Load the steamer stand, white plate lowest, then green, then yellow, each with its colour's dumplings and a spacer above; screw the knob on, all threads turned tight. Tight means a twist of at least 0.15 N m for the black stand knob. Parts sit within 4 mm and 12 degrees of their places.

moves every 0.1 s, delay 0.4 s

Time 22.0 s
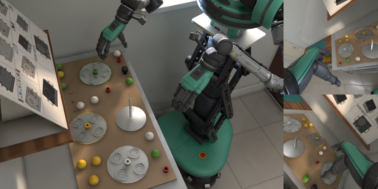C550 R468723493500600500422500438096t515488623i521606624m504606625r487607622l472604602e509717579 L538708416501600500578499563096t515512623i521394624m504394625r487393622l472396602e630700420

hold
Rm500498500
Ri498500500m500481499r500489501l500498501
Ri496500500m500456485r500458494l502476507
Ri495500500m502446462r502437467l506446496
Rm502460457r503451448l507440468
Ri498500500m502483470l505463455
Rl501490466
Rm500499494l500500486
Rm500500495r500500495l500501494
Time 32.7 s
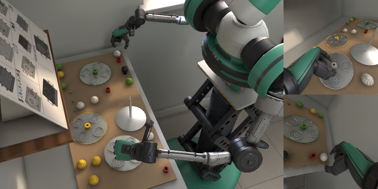C550 R468773559499600501402499520027t515518624i515576625m506543574r490540566l479539560e578733558 L484774403508591542598500482019t515477624i515429625m506457574r490460566l479461560e587737377

hold
L495511504
L491521507
L492524507500500499500
L495520503
L498512501499500500500
L500504500
hold
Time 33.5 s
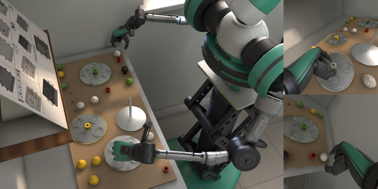C550 R468773559499600501402499520027t515518624i515576625m506543574r490540566l479539560e577733558 L482781405508590542598499482019t515477624i515429625m506457574r490460566l479461560e584737380

Lt500497500i500503500
Lt500495500i500505500
L500501500t500495500i500505500
Lt500496500i500505500
Lt500496500i500505500
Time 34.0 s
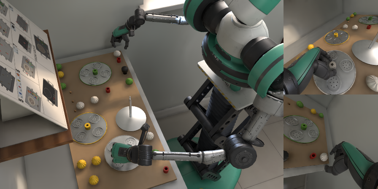C550 R468773559499600501402499520027t515518624i515576625m506543574r490540566l479539560e577733558 L481784406508591541598499482019t515477624i515429625m506457574r490460566l479461560e584737381

Lt500500499i500501500
Lt500494498i501507498m500500499r500500499l500500499
Lt501487497i502513496m500500497r500500497l500500497
Lt501483495i502517494l501500497
Li502516495m500500497r500500497
Lt501483495m500500497r500500497l501499497
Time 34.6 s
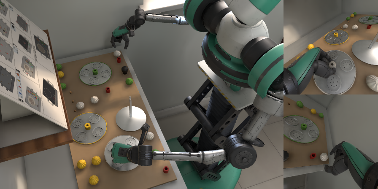C550 R468773559499600501402499520027t515518624i515576625m506543574r490540566l479539560e577733558 L481784406508591541598499482010t515471624i516436625m506457573r490460565l479461559e584737381

Lt502483495i503516495m500500497r500500497
Lm500500497r500500497l500500498
L500497500m500500497r500500497l500500498
L500486500
L501473502500499500500m500500497r500499498l500499498
L502461509500497500500
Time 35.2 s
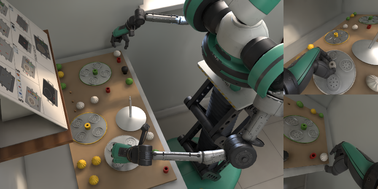C550 R468773559499600501402499520027t515518624i515576625m506543574r490540566l479539560e577733558 L481784406508591541598499482009t515471624i516436625m506456568r491460560l479460555e584737381

L502454516500496500500
L502450520500495500500m500499498r499499499l500499499
L503450521500495500500
L503451522501495500500
L503453522501495500500r500498499
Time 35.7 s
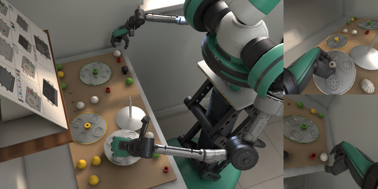C550 R468773559499600501402499520027t515518624i515576625m506543574r490540566l479539560e577733558 L481767410506591541599499487009t515471624i516436625m506456564r491459557l479459552e585737379

L503459522500496500500
L503468523500496500500
L504482531501496500500
L505492540501496500500
L506499547500495500500e492503514
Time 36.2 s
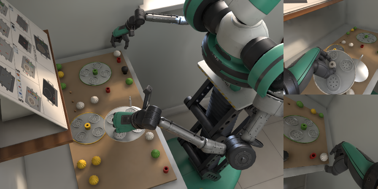C550 R468773559499600501402499520027t515518624i515576625m506543574r490540566l479539560e577733559 L483743422502591542600500496010t515471624i516436625m506455563r490457556l478458551e580735379

L506500549500495500500e489496504
L506500541500496500500e488492498
L505500529e490492497
L502500515501499500500e494495499
hold
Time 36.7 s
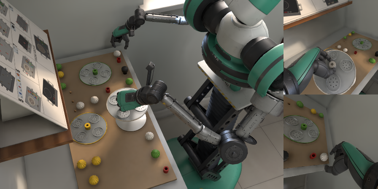C550 R468773559499600501402499520027t515518624i515576625m506543574r490540566l479539560e577733558 L485740442499591542600500504010t515471624i516436625m506455563r490457556l478458551e576735384

hold
L501499500500500500500
hold
hold
hold
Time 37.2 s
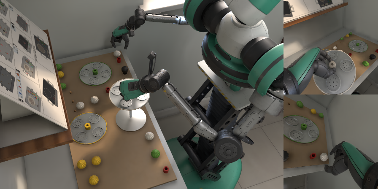C550 R468773559499600501402499520027t515518624i515576625m506543574r490540566l479539560e577733559 L486740450498591542600500506010t515471624i516436625m506455563r490457556l478458551e573733384

L500500499
hold
hold
L500499500t503484495
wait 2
L500502500499499499500
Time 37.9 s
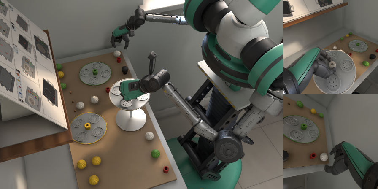C550 R468773559499600501402499520027t515518624i515576625m506543574r490540566l479539560e577733559 L486740450498591542600500506010t515471624i516436625m506455563r490457556l478458551e573733384

L500504500
L500505500499498499500
L501505499
L501505500
L500505500
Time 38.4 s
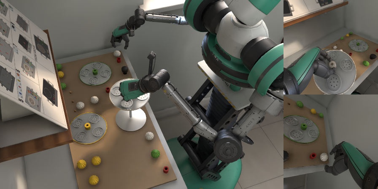C550 R468773559499600501402499520027t515518624i515576625m506543574r490540566l479539560e577733559 L486741450498591542600499507010t516470624i516436625m506455563r490457556l478458551e573733384

L500505500
L500505499
L500505499
L500505500
L501505500
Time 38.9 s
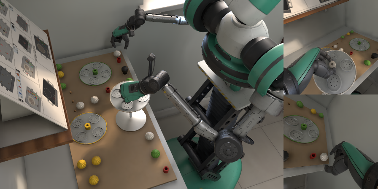C550 R468773559499600501402499520027t515518624i515576625m506543574r490540566l479539560e577733559 L486744450498591541600498508010t516470624i516436625m506455563r490457556l478458551e574734384

L501506500
L500506500
L500505500
L500505500
L500505500
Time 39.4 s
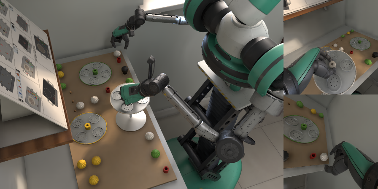C550 R468773559499600501402499520027t515518624i515576625m506543574r490540566l479539560e577733559 L486748450498591541600498508010t516470624i516436625m506455563r490457556l478458551e576735384

L500504500
hold
hold
hold
L500511500
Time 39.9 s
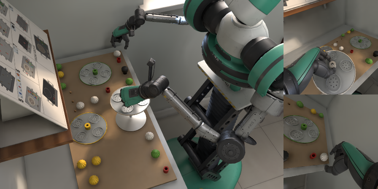C550 R468773559499600501402499520027t515518624i515576625m506543574r490540566l479539560e577733558 L486750449498591541600498508010t516470624i516436625m506455563r490457556l478458551e577736384

L500523500
L500535500
L500539501
L500542501
L500540501
L500533501
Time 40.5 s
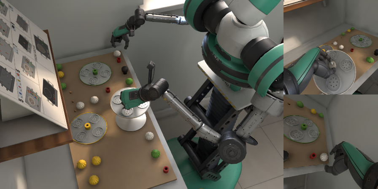C550 R468773559499600501402499520027t515518624i515576625m506543574r490540566l479539560e577733558 L486759449498591541600498508010t515471624i516436625m506455563r490457556l478458551e580738385

L500524501
L500513501499495500500e504503503
L501504501499490500500
L501499501500487501500
L501499501500486501500
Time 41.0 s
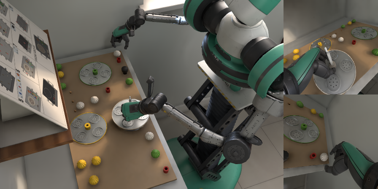C550 R468773559499600501402499520027t515518624i515576625m506543574r490540566l479539560e577733559 L487777449498591541600498508010t515471624i516436625m506455563r490457556l478458551e585741387

L501499501500486500500
L501499501500488500500
L500499500500493500500t506484496
L500499500
hold
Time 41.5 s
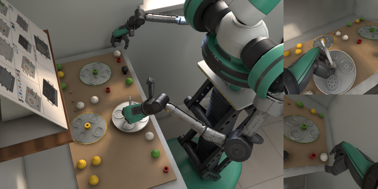C550 R468773559499600501402499520027t515518624i515576625m506543574r490540566l479539560e577733559 L487779450489591539596499529010t513470624i516436625m506455563r490457556l478458551e588744392

L500499500500499500500t508484496i501517494
hold
hold
Lt509484495
hold
hold
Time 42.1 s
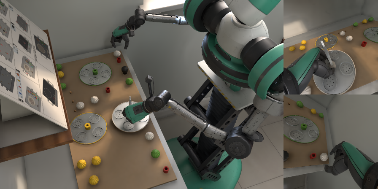C550 R468773559499600501402499520027t515518624i515576625m506543574r490540566l479539560e577733559 L487779450487591539594499534010t512470624i515436625m507455563r490457556l478458551e588745394

hold
Lt510484496
hold
L500499499
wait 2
L500499500500503500500
L500499500500507500500
L500499500500511500500
L499499500500514500500
L499499500500515500500
L499499501500514500500t506483495i502515495
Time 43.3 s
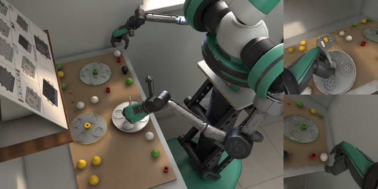C550 R468773559499600501402499520027t515518624i515576625m506543574r490540566l479539560e577733559 L487779450490591539596499527010t514471624i515436625m507455563r490457556l478458551e588744393

L499499501500512500500
L500499502500509500500
L500500502
L500502502501502500500t502487496i501511497
Lt501495499i501504499
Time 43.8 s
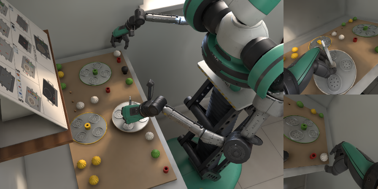C550 R468773558499600501402499520027t515518624i515576625m506543574r490540566l479539560e577733558 L487779449499592540600499505010t518471624i515436625m507455563r490457556l478458551e584740386

Lt500501500i500499500
Li500499500
Lt501502500i500498500
Lt501502500i500498500
Lt500505500i500496500m500500502r500501501l500501501
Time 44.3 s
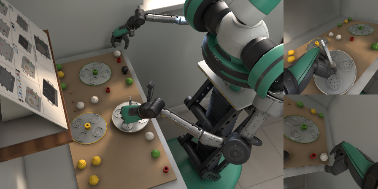C550 R468773558499600501402499520027t515518624i515576625m506543574r490540566l479539560e577733558 L487780449501591541600499500012t517472625i515435625m507455563r490457556l478458551e583740385

Lt499504500m500501506r500503503l500501504
Lt498502500i500497500m500500506r500502506l500501503
Lm500500506l501501506
Lt498500500m500500502r500500503
Lm500500502r500500502l501501504
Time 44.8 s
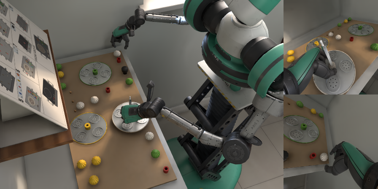C550 R468773559499600501402499520027t515518624i515576625m506543574r490540566l479539560e577733559 L487780450501591541600499500019t517477625i515430625m507456567r490459558l478460554e583740386

Lm500500502r500500502
Lr500500502
Lm500500502r500500502
R499501499 Lm500500502r500500502
R493509498
R486518496499499500500
